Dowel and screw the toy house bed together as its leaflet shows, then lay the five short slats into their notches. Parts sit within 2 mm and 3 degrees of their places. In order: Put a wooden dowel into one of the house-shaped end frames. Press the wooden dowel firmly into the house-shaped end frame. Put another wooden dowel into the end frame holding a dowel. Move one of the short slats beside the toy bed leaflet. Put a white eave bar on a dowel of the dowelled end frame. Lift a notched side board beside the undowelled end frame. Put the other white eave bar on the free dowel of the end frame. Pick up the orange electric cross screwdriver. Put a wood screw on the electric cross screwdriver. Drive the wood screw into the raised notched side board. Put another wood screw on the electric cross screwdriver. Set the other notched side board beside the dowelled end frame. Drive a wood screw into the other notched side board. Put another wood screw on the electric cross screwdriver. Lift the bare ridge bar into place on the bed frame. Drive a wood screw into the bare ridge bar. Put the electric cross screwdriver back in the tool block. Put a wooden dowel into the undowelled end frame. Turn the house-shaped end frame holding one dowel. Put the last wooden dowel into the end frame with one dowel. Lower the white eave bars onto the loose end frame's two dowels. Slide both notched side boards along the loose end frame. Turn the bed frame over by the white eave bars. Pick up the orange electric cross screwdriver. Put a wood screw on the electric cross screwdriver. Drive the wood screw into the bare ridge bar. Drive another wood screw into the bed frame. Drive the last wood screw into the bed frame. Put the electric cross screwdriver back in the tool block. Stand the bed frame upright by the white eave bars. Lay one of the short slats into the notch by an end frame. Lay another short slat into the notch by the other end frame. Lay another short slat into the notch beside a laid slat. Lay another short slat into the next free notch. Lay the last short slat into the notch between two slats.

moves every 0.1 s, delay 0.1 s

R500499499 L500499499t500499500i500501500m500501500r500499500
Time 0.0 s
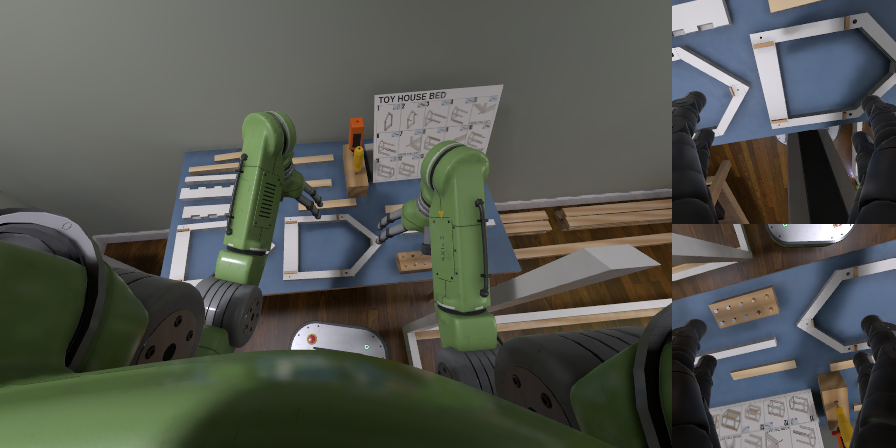C564 R546641314500600500401500513126t518426647i518574647m482574647r482426647e551606242 L472649340500600500599500487126t518574647i518426647m482426647r482574647e456608268

R508502501501498496500t500506500i500494500m500494500r500506500 L491501503502499503500t500494500i500506500m500506500r500494500
R520506503502494490500t500512500i500489500m500489500r500511500 L477503508504498508500t500488500i500512500m500512500r500488500
R532508507502489484500t500511500i500489500m500489500r500511500 L462505514506497513500t500488500i500512500m500512500r500488500
R542507511502486479500t500509499i500489499m500489499r500511499 L449504520509496518500t500491500i500511500m500511500r500489500
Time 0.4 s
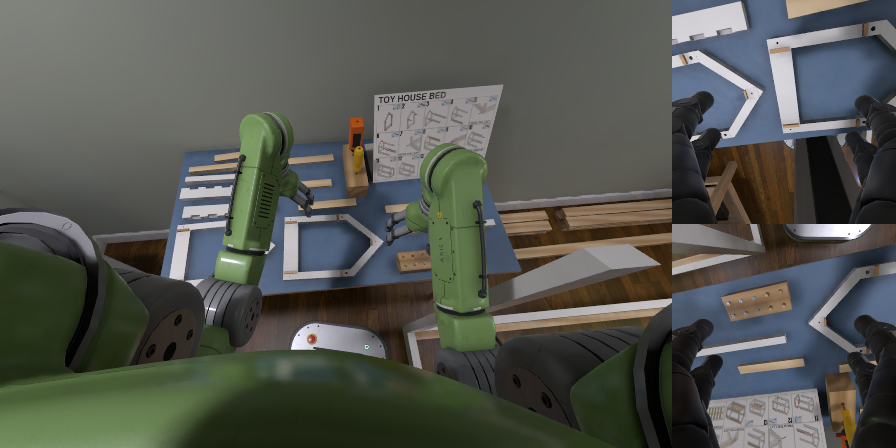C564 R552643315510600502401509507115t518435647i518565647m482565647r482435647e551607242 L465650342492600503599508489115t518565647i518435647m482435647r482565647e456609268

R547505513502484475500t500506500i500489500m500489500r500511500e500515501 L441502522511496522500t500494500i500511500m500511500r500489500e499505500
R547501515502482473500t500505500i500489500m500489500r500511500 L438498522511496523500t500495500i500511500m500511500r500489500
R544496517502482473500t500506500i500488500m500488500r500512500 L437492521512497524500t500495500i500511500m500511500r500489500
R541492519502482474500t500507500i500489500m500489500r500511500 L437487520513498525500t500494500i500511500m500511500r500489500
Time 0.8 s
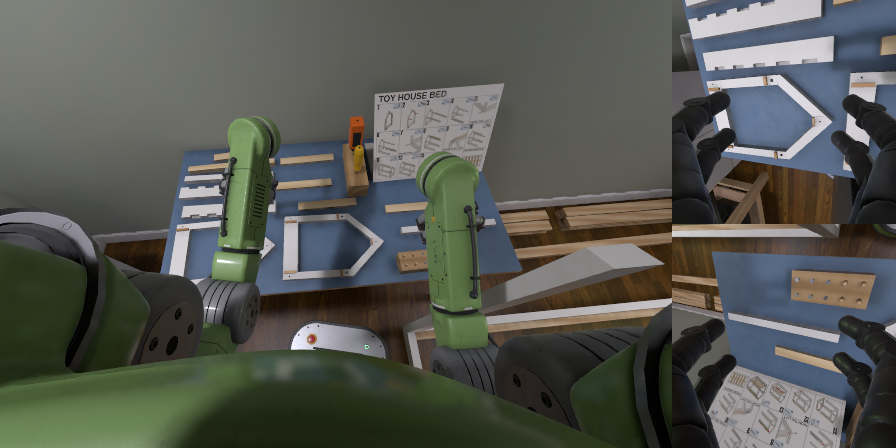C564 R573643322542590510411544484094t518443647i518553647m482553647r482447647e551611243 L439649353462591516592539498093t518556647i518448647m482448647r482552647e455611268

R537489520501481474500t500508500i500489500m500489500r500511500 L439484520513499526500t500492500i500511500m500511500r500489500
R532487522500481473500t500508500i500488500m500488500r500512500 L440479520513500526500t500492500i500511500m500511500r500489500
R526485523500481474500t500508500i500488500m500488500r500512500 L443474520513503527500t500491500i500512500m500512500r500488500
R521483524499480474500t500509500i500489500m500489500r500511500 L446470520512505529500t500491500i500511500m500511500r500489500
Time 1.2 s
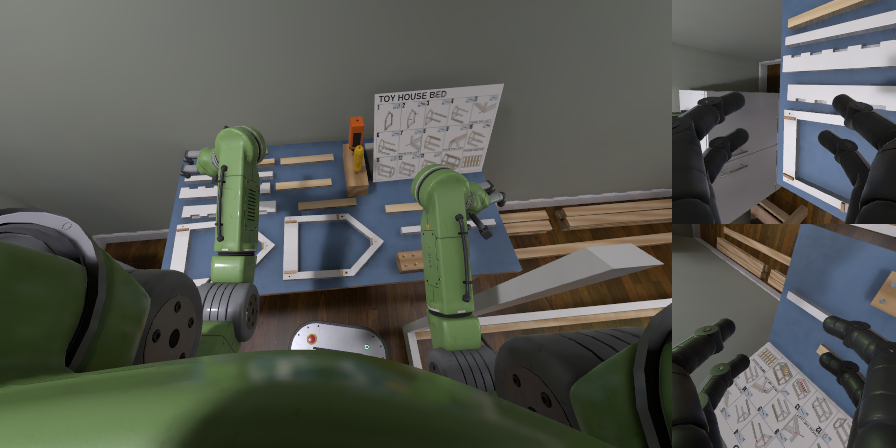C564 R590637333570566528446574461068t518454647i518537647m482537647r482463647e551617242 L408639364430563532569572510068t518546647i518462647m482462647r482538647e453617268

R516481525499480474500t500509500i500495500m500495500r500505500 L451467521512507529500t500491500i500505500m500505500r500495500
R511481526498480474500t500511500i500496500m500496500r500504500 L458466522511510529500t500490500i500504500m500504500r500496500
R505481527498480475500t500501499i500497499m500497499r500503499 L468468522510513528500t500499499
R499482527498480475500t500512498i500479495m500479495r500521495 L478471523508516527500t500488498i500521495m500521495r500479495
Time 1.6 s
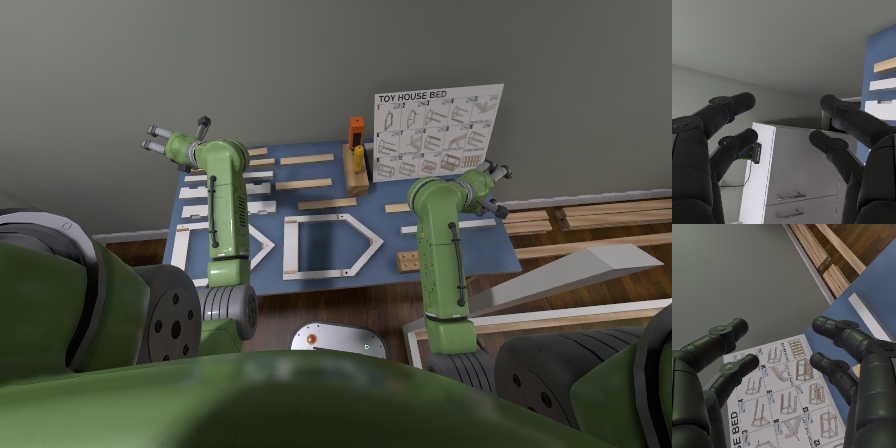C564 R596630344579543545484584448051t518464647i518532647m482532647r482468647e552620241 L391626373417530547540590515052t518536647i518468647m482468647r482532647e452620268

R493484527497480475500t500503500i500499500m500499500r500501500 L488477524505519525500t500497500i500501500m500501500r500499500
R488486527496479475500t500504501r500497501 L496485524502521524500t500495500
R483487526496479476500t500500501i500510502m500510502r500490502e500500494 L504496523499524522500t500500501
R479489525497479476500 L511508522495525519500
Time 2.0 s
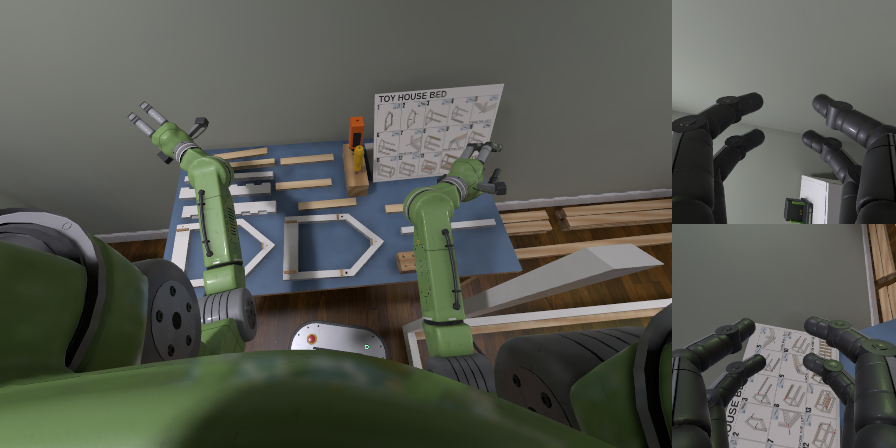C564 R592622356573518566530578445043t518468647i518527646m482527646r482473646e552622239 L387617384428498570510599513043t518531646i518472647m482472647r482527647e451624266

R474493523496478476500 L517521519491526515500i500498500m500498500r500502500
R470498521496478476500 L520532514488527512500
R466500519496478477500 L521541507486526509500
R463504516495478477500 L522550500483525506500
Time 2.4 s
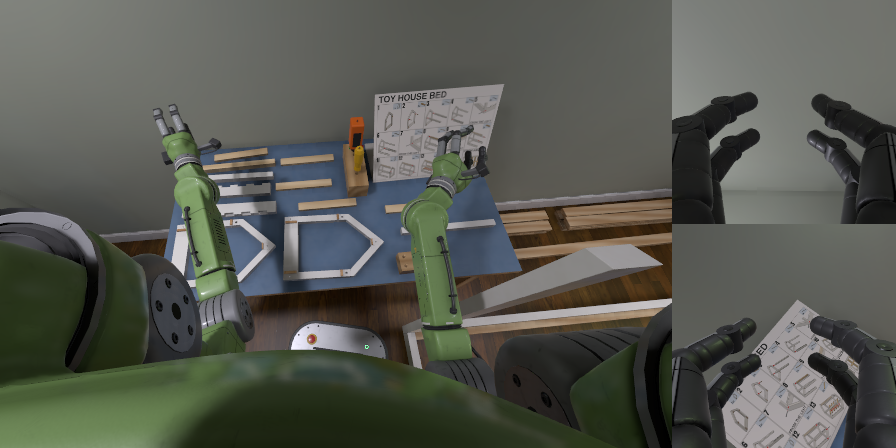C564 R580620367553501585569557456045t518469647i518530646m482530646r482470647e552623237 L395628393460498591492600498045t518531647i518470647m482470647r482530647e450623265

R460508513495478477500 L522553493482522503500
R457513510495477477500 L519550488482518501500
R455517507495477478500 L514543487484514501500
R454520503495477478500 L510534488487511500500
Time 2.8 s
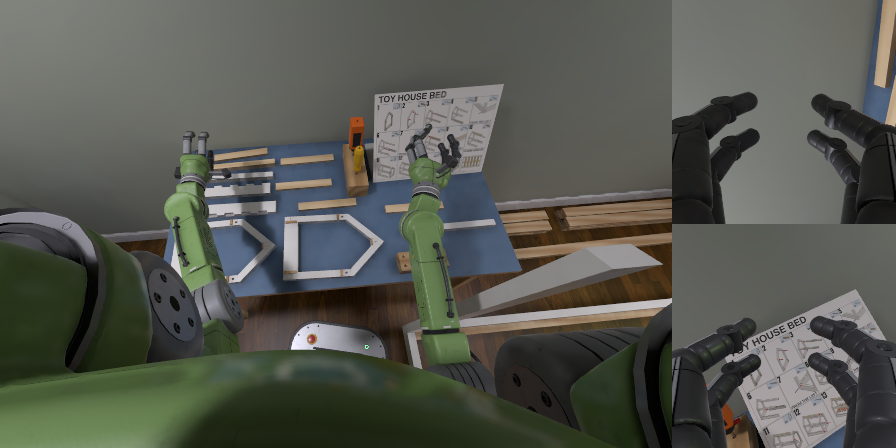C564 R559625374519495598596522483045t518469647i518530646m482530646r482470647e552624236 L404652390489523597483595475045t518530647i518469647m482469647r482530647e447610266

R454524499495476478500 L506522491491507499500
R454528495495476479500
R455531490495476479500 L501501498
R455534485495475479500
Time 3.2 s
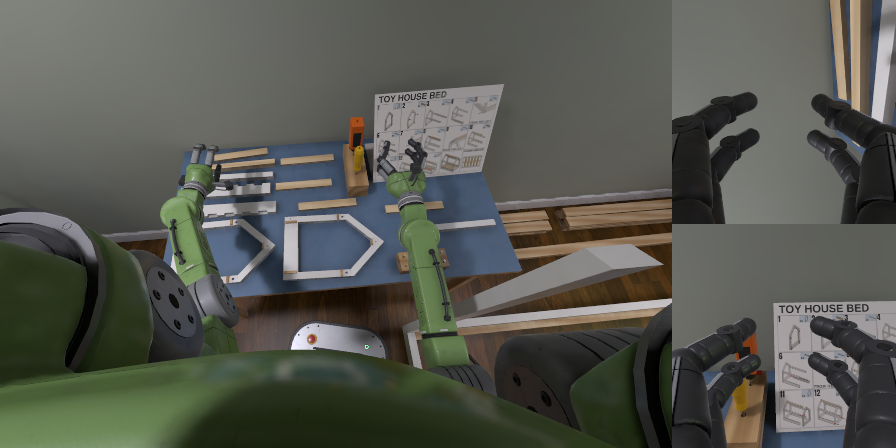C564 R540635374489501599599494511045t518469647i518530646m482530646r482470647e552625235 L406659387495531595482593469045t518530647i518469647m482469647r482530647e446609267

R457537480495475480500
R460540476495475481500
R465539473495476483500
R470535473495478485500
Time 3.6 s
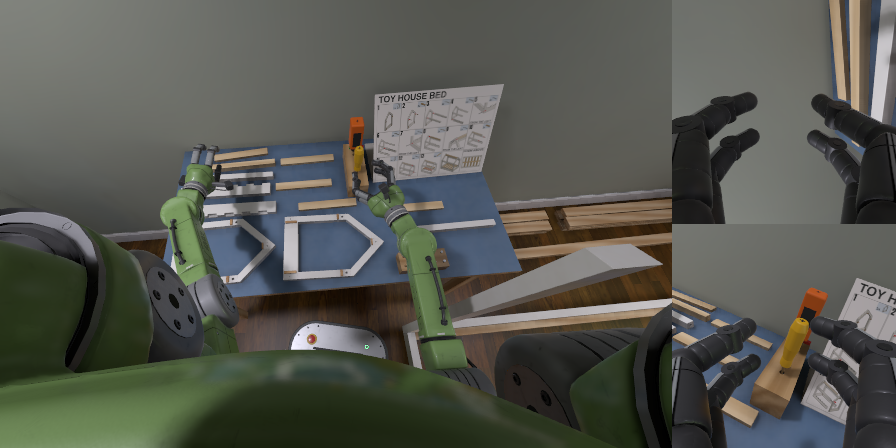C564 R520654363455518587581467549045t518469647i518530646m482530646r482470647e552627233 L406659387495531595482593468045t518530647i518469647m482469647r482530647e446609267

R477530475496481487500
R483525478496485490500
R489516485497490494500
R495506493499495497500
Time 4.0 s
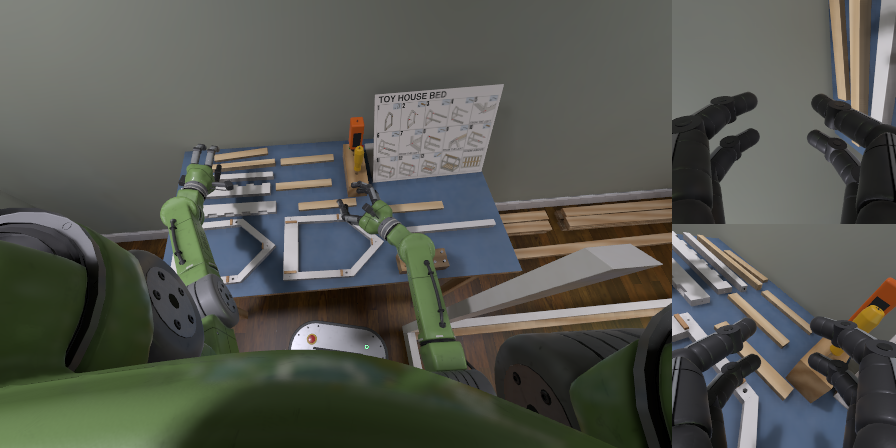C564 R512665355441530575564459565045t518469647i518530646m482530646r482470647e552627233 L406659387495531595482593469045t518530647i518469647m482469647r482530647e446609267

hold
hold
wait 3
R501499498 L501498498
hold
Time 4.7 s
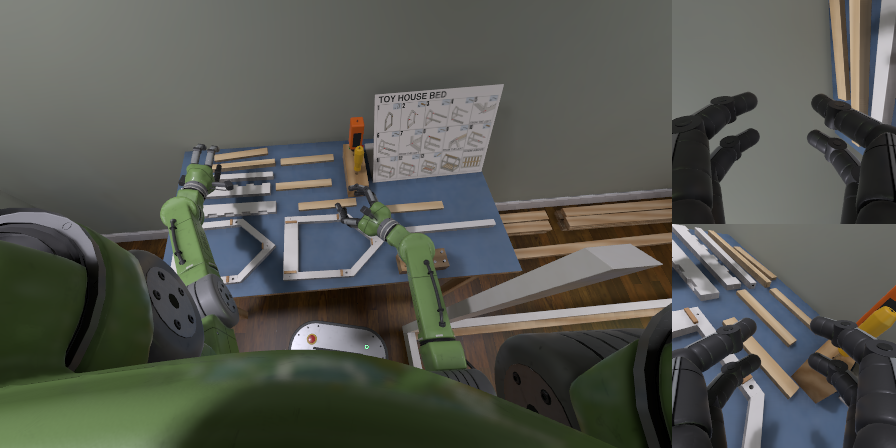C564 R511665354440531574561458567045t518469647i518530646m482530646r482470647e552627233 L406659387495531595482593469045t518530647i518469647m482469647r482530647e446609267

L500498499
L500498499
hold
B500500502
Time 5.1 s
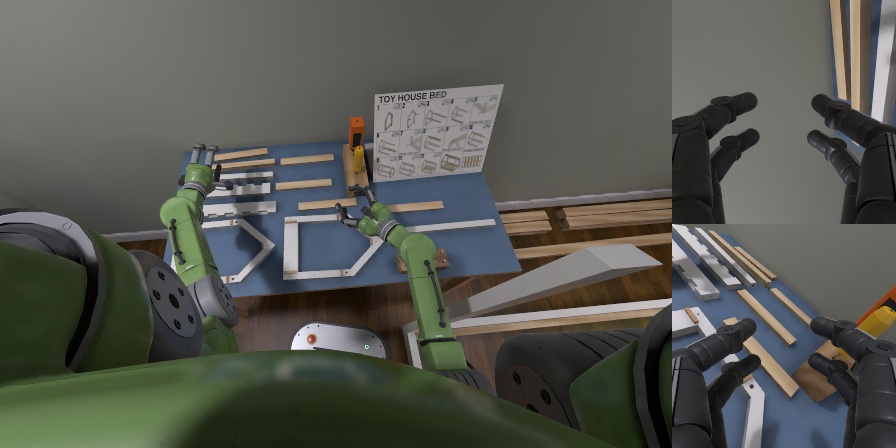C564 R511665354440531574561458567045t518469647i518530646m482530646r482470647e552627233 L406658387495531595482593469045t518530647i518469647m482469647r482530647e446609267

B500500512
B500500529
B500500546
B500500555
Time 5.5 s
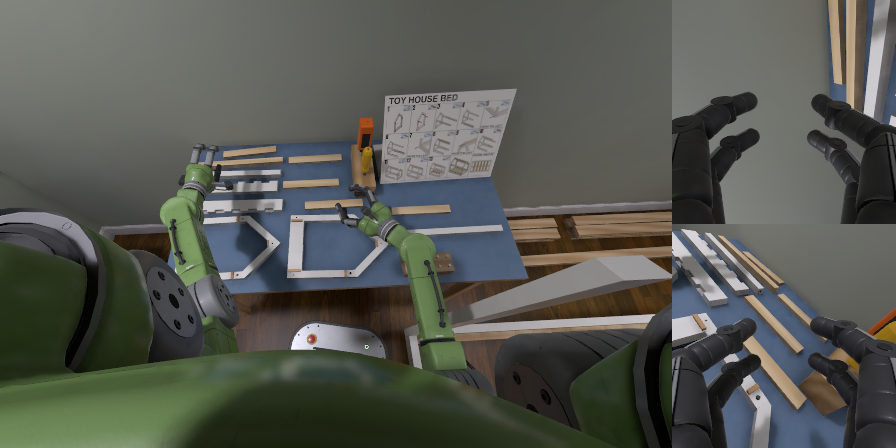C564 R511665354440531574561458567045t518469647i518530646m482530646r482470647e552627233 L406658387495531595482593468045t518530647i518469647m482469647r482530647e446609267

B500500554
R500499499 B500500545
B500500530
hold
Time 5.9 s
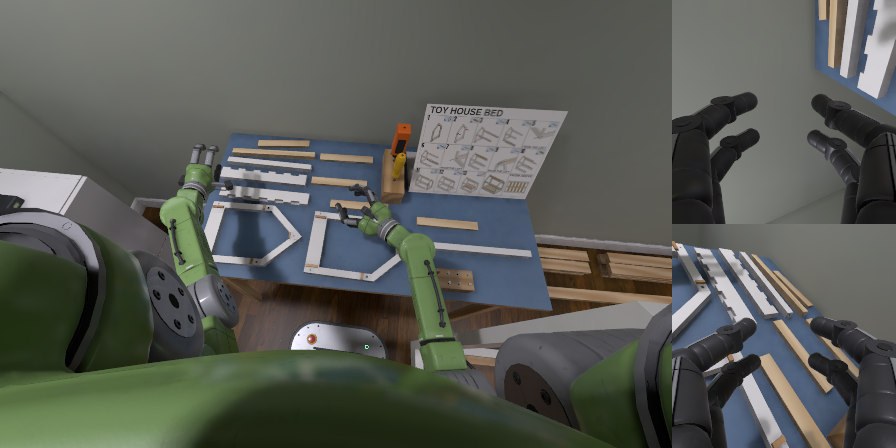C564 R511665354440531574561458567045t518469647i518530646m482530646r482470647e552627232 L406658387495531595482593469045t518530647i518469647m482469647r482530647e447609268

hold
hold
hold
hold
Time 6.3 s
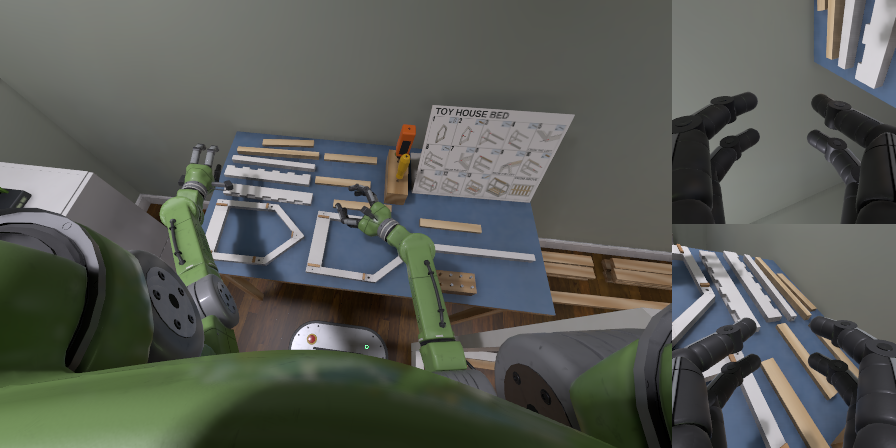C564 R511665354440531574561458567045t518469647i518530646m482530646r482470647e552627233 L406658387495531595482593469045t518530647i518469647m482469647r482530647e446609267

hold
R503498486503497493500t500504500i500496500m500496500r500504500
R506497473506494486500t500510500i500491500m500491500r500509500
R510497462508491479500t500512500i500488500m500488500r500512500
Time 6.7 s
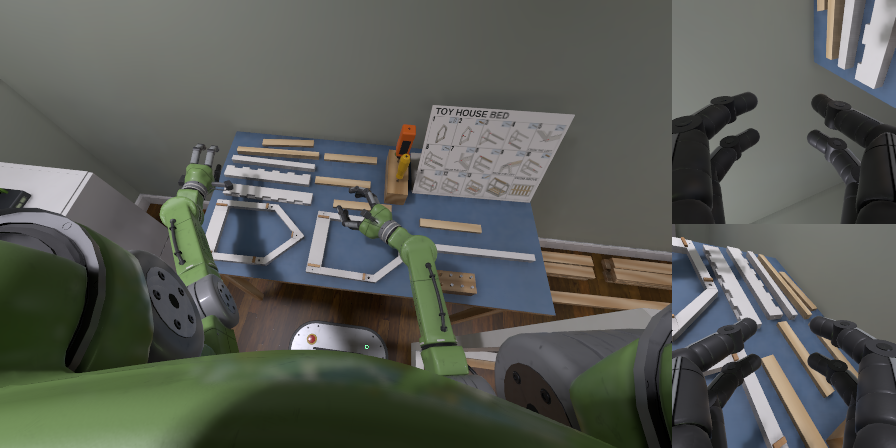C564 R512665348440534572553450568038t518473647i518527647m482527647r482473647e552626227 L406658387495531595482593468045t518530647i518469647m482469647r482530647e446609267

R512496457509490474500t500503500i500498500m500498500r500502500
R514497455508491472500t500512496i500483494m500483494r500517494e500488457
R517499455507493470500t500502500i500498500m500498500r500502500
R520501454505496469500t500503501i500497501m500497501r500503501
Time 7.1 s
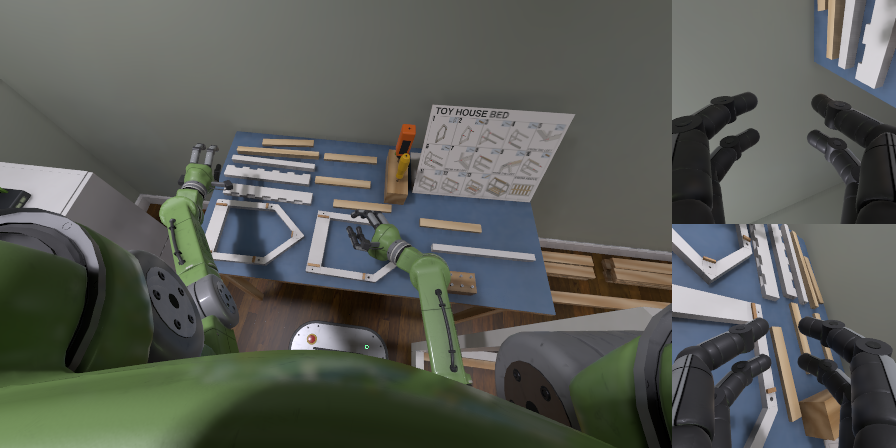C564 R518664332446547570524429566017t518483645i518516644m482516644r482484644e552621215 L406657387495531595482593469045t518530647i518469647m482469647r482530647e446608267

R522502454503500469500t500505498i500493498m500493498r500507498
R523502458501504473500t500522490i500470485m500470485r500530485
R524502463500507477500t500499501i500501501m500501501r500499501
R525503466498509479500
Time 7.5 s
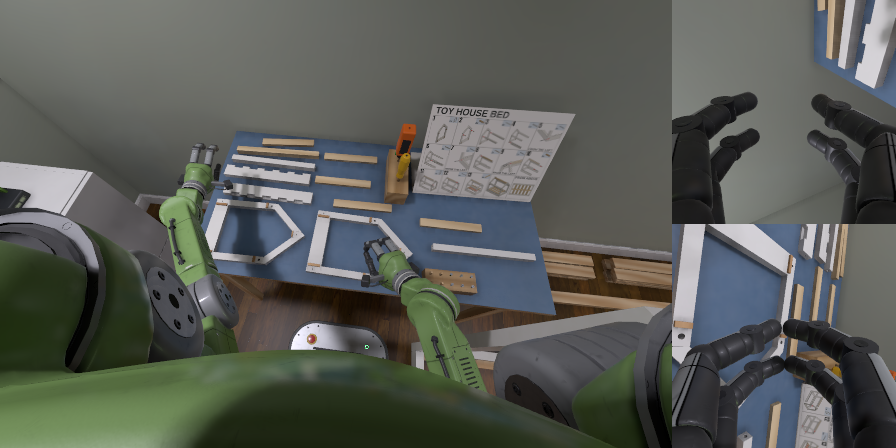C564 R528665313471563572492424564000t518493642i518504641m482505641r482495641e560614196 L406657387495531595482593469045t518530647i518469647m482469647r482530647e447608267

R527504468497513482500t500491504
R530504470497516484500
R535503473495520486500
R541504474492525489500
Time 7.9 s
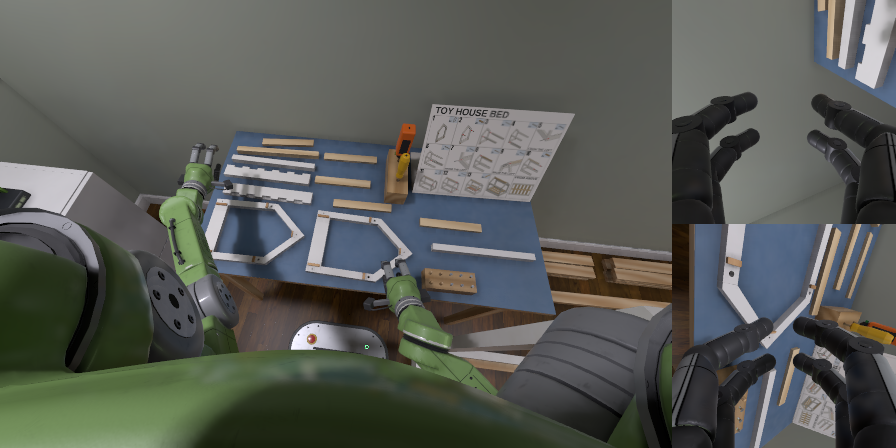C564 R540667299501571570486431571016t518484647i518516647m482516647r482484647e588610198 L406657387495531595482593469045t518530647i518469647m482469647r482530647e446608267

R543506477488528492500
R543507483485529496500
R540507490483527499500
R534506498483523502500
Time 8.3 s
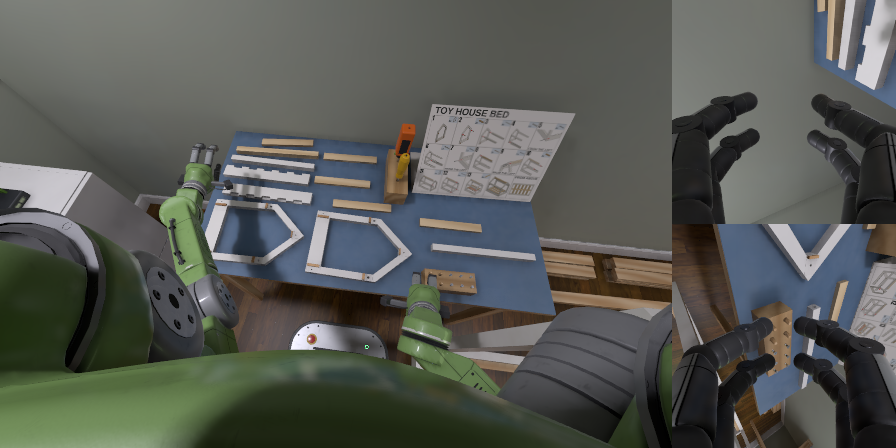C564 R561671289534583545515449584017t518483647i518516647m482516647r482483647e579612195 L406657387495531595482593469045t518530647i518469647m482469647r482530647e446608267

R531505505483520503500
R533507515481520504500
R536509525477520506500
R534511533477518507500
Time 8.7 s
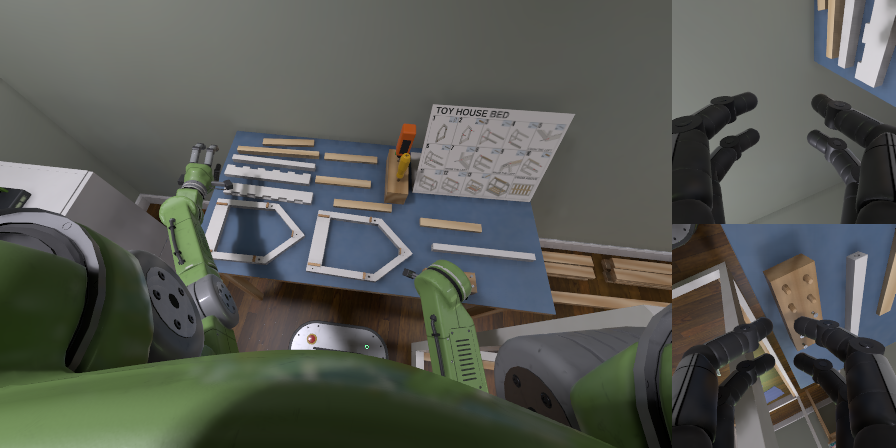C564 R574674293537592514540471587017t518483647i518516647m482516647r482483647e555620203 L406657388495531595482593469045t518530647i518469647m482469647r482530647e447608268

R528514537478515506500
R518519527484510504500
R508523512492505502500
R501518501
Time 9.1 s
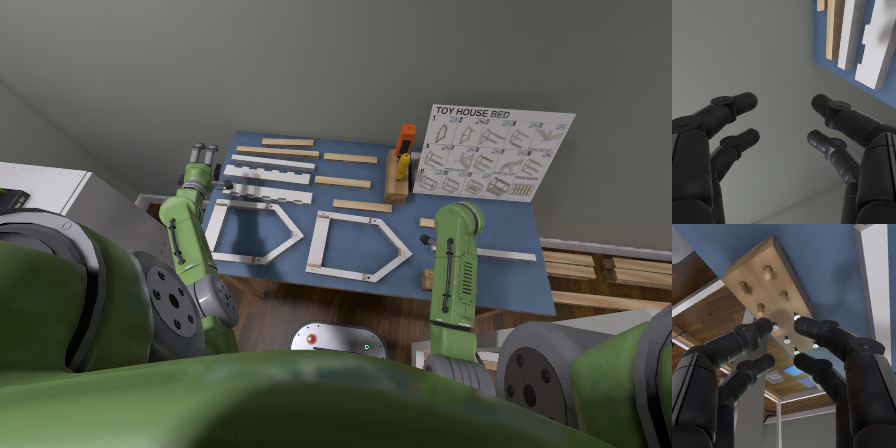C564 R584681303528594481557499582017t518483647i518516647m482516647r482483647e551627237 L406658387495531595482593468045t518530647i518469647m482469647r482530647e446608266

R499507498500500500500
R499501499
hold
hold
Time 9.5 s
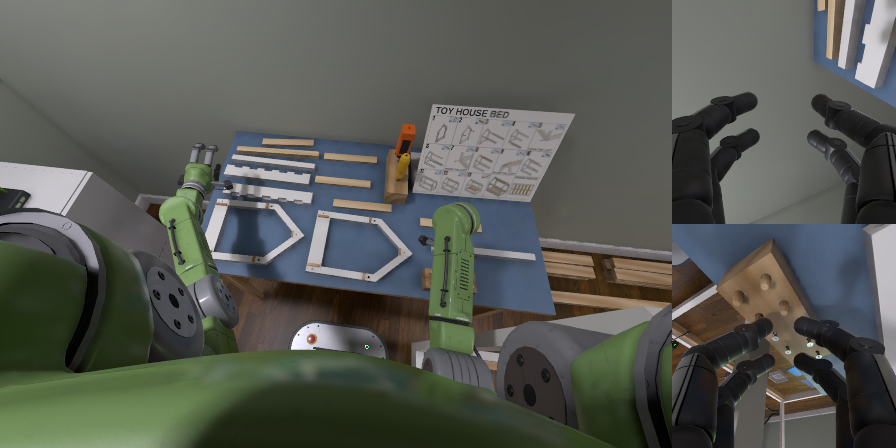C564 R584684304528594480558500582017t518483647i518516647m482516647r482483647e552628241 L406657387495531595482593469045t518530647i518469647m482469647r482530647e446608267

hold
hold
R500500499
hold
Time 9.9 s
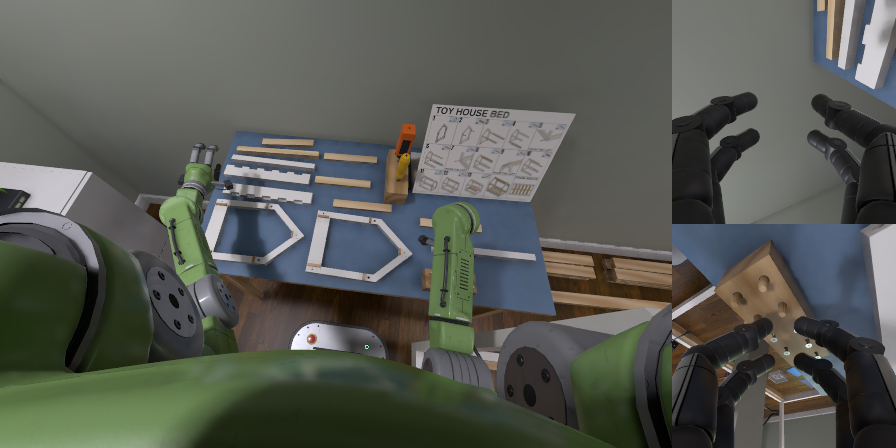C564 R584685304528594480558500582017t518483647i518516647m482516647r482483647e551628240 L406658387495531595482593468045t518530647i518469647m482469647r482530647e446608267

hold
hold
R499503500
R499507499
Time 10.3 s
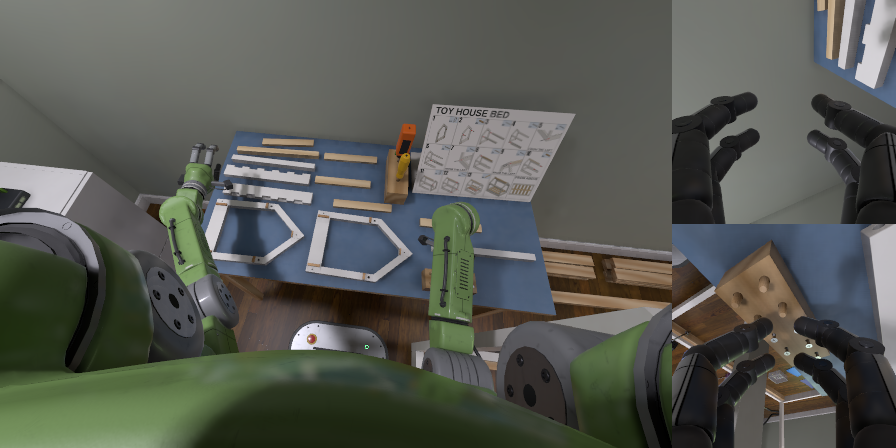C564 R583685304528594480558500582017t518483647i518516647m482516647r482483647e551628241 L406658387495531595482593469045t518530647i518469647m482469647r482530647e446608267

R500508499
R500508499
R500507499
R500505499
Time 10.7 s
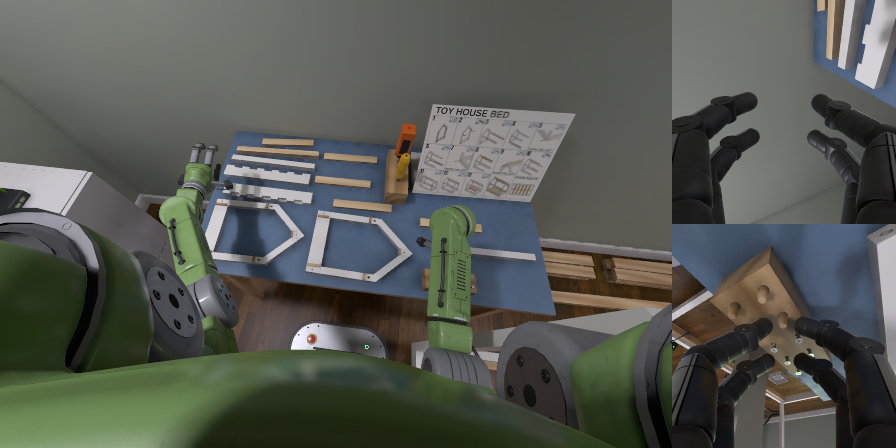C564 R583689304528594480558500582017t518483647i518516647m482516647r482483647e551628241 L406658387495531595482593469045t518530647i518469647m482469647r482530647e446608267

R500502499
R500501499
hold
hold
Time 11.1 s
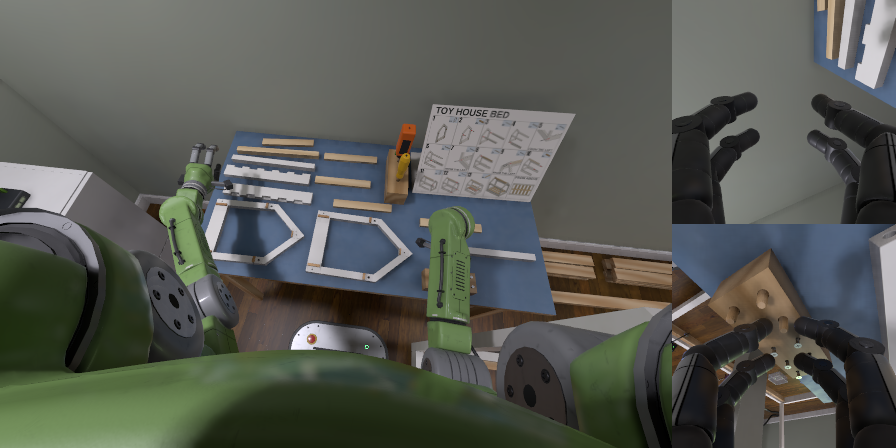C564 R583689304528594480558500582017t518484647i518517647m482516647r482483647e551629241 L406658387495531595482593469045t518530647i518469647m482469647r482530647e446608267

hold
R501499499t500503500m500497500r500503500
R501500499t500505500m500495500r500505500
R500501499t500505500m500495500r500505500
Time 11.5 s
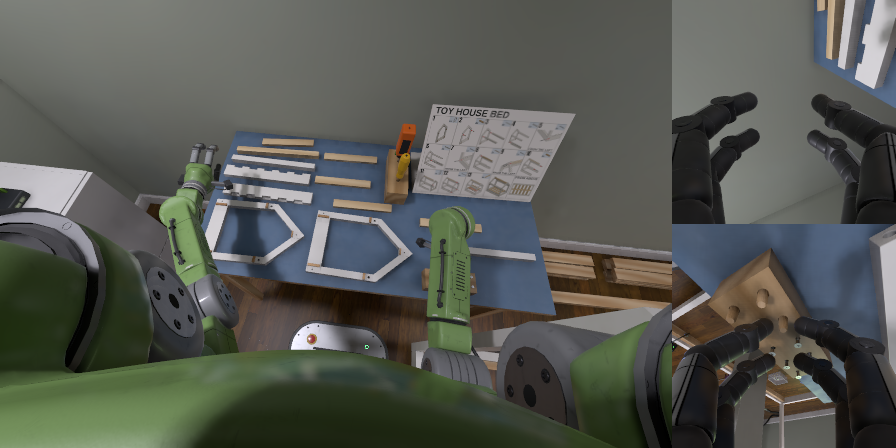C564 R583689304528594480558500582015t518486647i518517647m482515647r482485647e551629241 L406658387495531595482593469045t518530647i518469647m482469647r482530647e446608267

R500501499t500505500m500495500r500506500
Rt500505500m500495500r500506500
Rt500505500m500495500r500506500
Rt500506500m500494500r500506500
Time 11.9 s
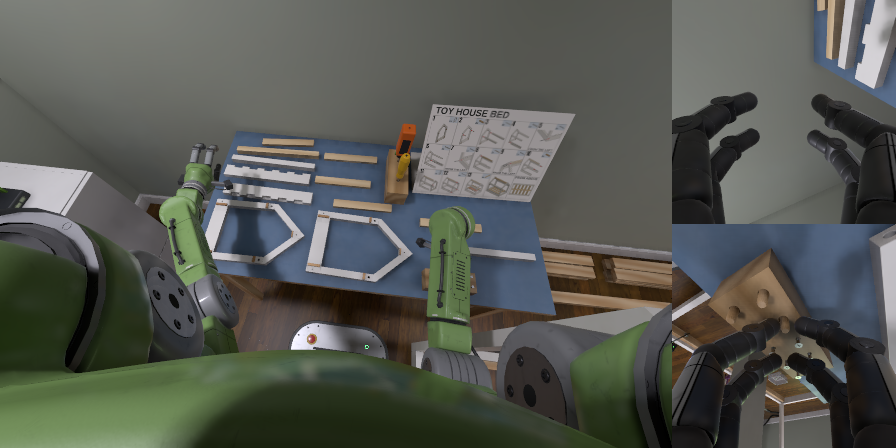C564 R583689304528594480558500582010t518491647i518517647m482509647r482492647e552629241 L406658387495531595482593469045t518530647i518469647m482469647r482530647e446608267

Rt500502499i500497499m500497499r500503499
R501499499t500505497i500492497m500493496r500507496
R501497499i500492497
R501495500t500505498i500493498m500493497r500507497
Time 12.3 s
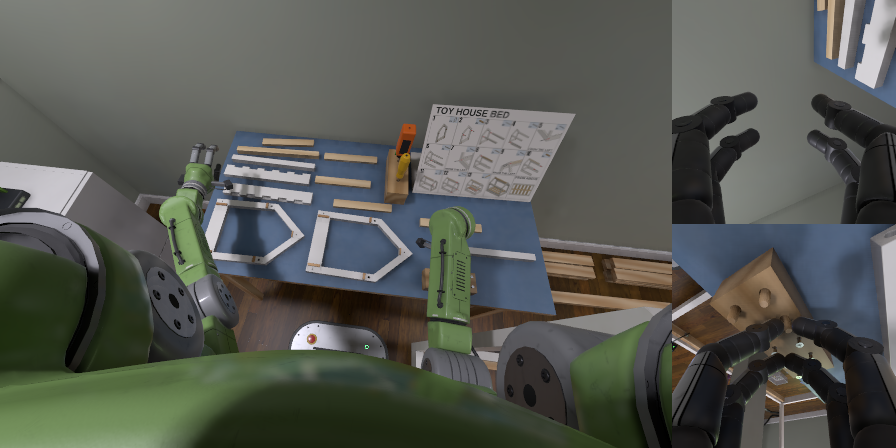C564 R583689304528594480558500582004t518493646i518514646m482507646r482494646e552629241 L406657387495531595482593469045t518530647i518469647m482469647r482530647e446608267

R500494499t500503499i500496499m500495498r500505498
R500495499
hold
hold
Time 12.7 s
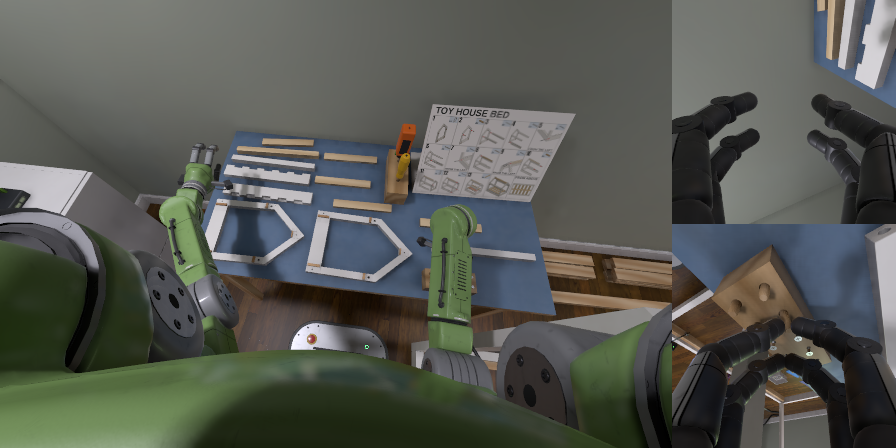C564 R583687304528594480558500582004t518494646i518514646m482507646r482494646e551628241 L406657387495531595482593469045t518530647i518469647m482469647r482530647e446608267

hold
hold
R500485499
R497470499
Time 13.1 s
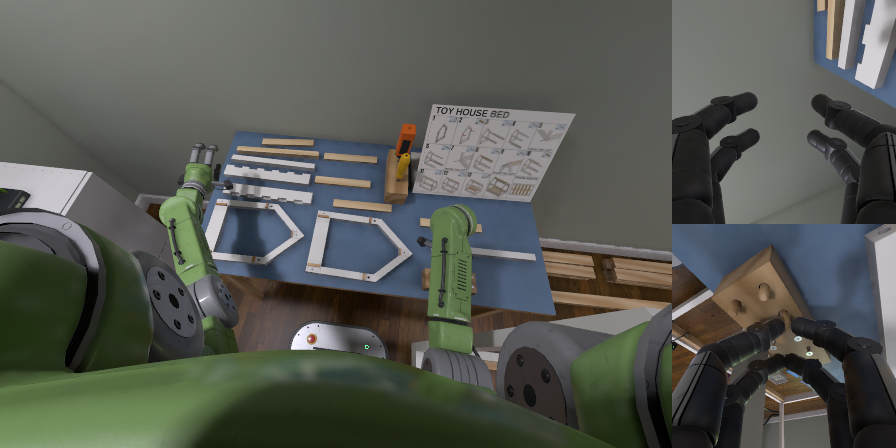C564 R583685304528594480558500582004t518494646i518514646m482507646r482494646e551628240 L406658387495531595482593468045t518530647i518469647m482469647r482530647e446608267

R485468502499500500500
R471477504498500500500
R457494503
R447510500i500494499m500494498r500506498
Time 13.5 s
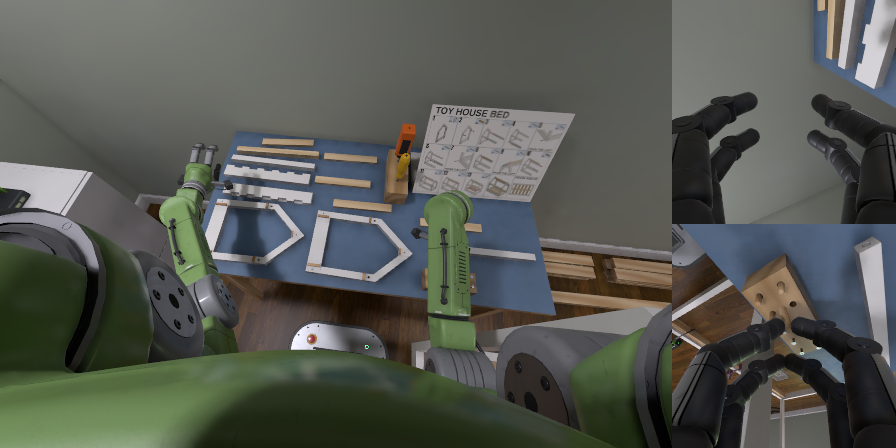C564 R572676306528594479558501582004t518494646i518514646m482507646r482494646e552622242 L406657387495531595482593469045t518530647i518469647m482469647r482530647e446608267

R442515494t500504498i500494498r500507497
R442512490i500493498m500493497e500497499
R441507490e499497504
R443503493501500501500
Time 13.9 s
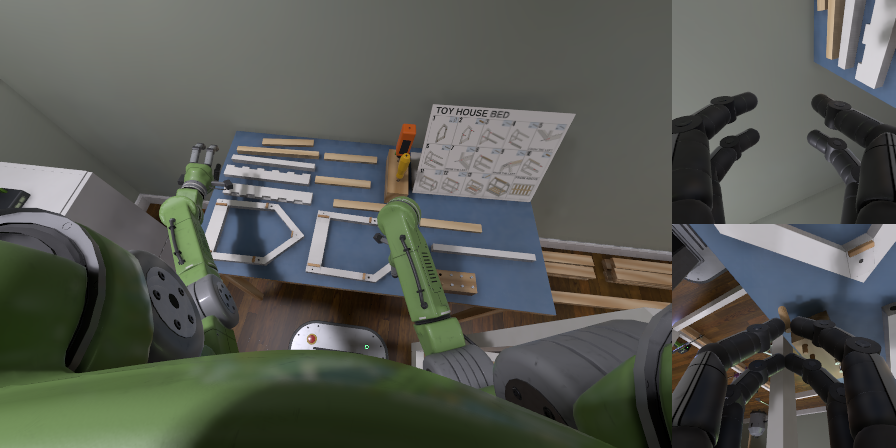C564 R550681303529593479557500582003t518494646i518513646m482507646r482494646e552621241 L406658387495531595482593468045t518530647i518469647m482469647r482530647e446608267

R450505498
R460511501
R477518502
R492522500
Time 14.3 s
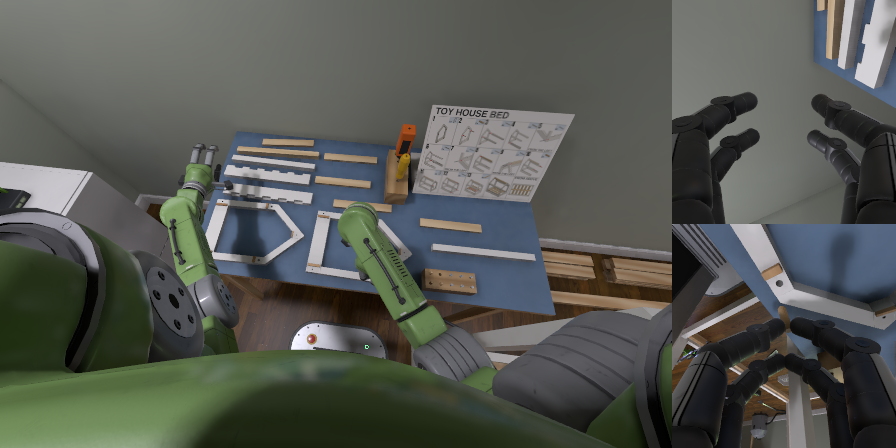C564 R530686303529593480557500582003t518494646i518513646m482506646r482494646e548621248 L406658387495531595482593468045t518530647i518469647m482469647r482530647e447608267

R499515499501500502500
hold
Rt500504499i500495498m500494498
Rt500503499i500496498m500495498r500505498
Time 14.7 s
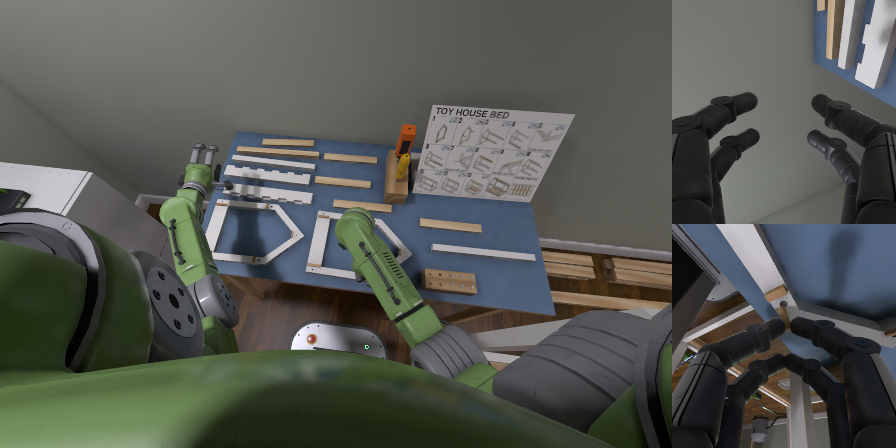C564 R530690303528594480557500582003t518494646i518513646m482506646r482494646e548623248 L406658387495531595482593469045t518530647i518469647m482469647r482530647e446608267

hold
hold
R500501501
R499502502
